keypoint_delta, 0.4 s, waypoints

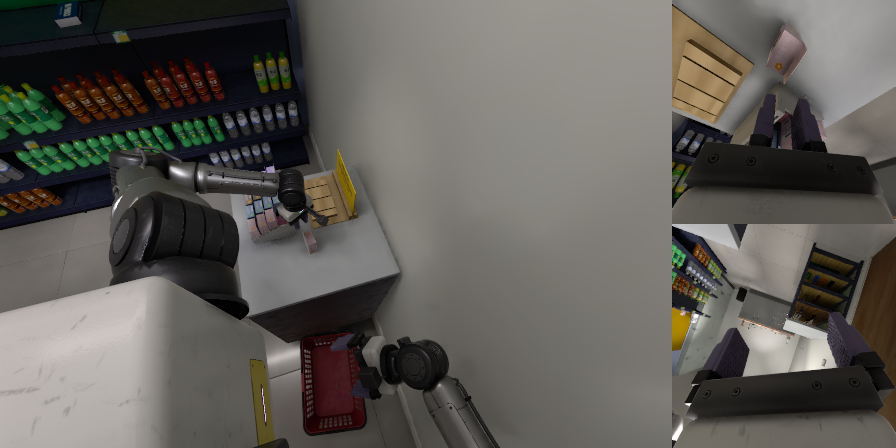R 29 654 17, -74 68 -1, 41 44 -80, 94. L -120 732 431, 0 100 0, -70 0 -71, 22. Base. Head 74 60. Camera 895, 0 87 50, 100 0 0

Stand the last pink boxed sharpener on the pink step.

R500500500 L513527476492501512509501488 B500500500
